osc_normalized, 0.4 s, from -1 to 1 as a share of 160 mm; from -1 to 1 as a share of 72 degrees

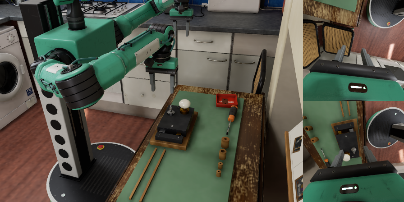R 478 -128 967, 0 0 -100, -100 -3 0, 63. L 418 367 1023, 1 0 -100, -100 -5 -1, 50. Base. Camera 786 -1013 1469, -32 80 -51, 94 35 -5

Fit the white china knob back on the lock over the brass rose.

done
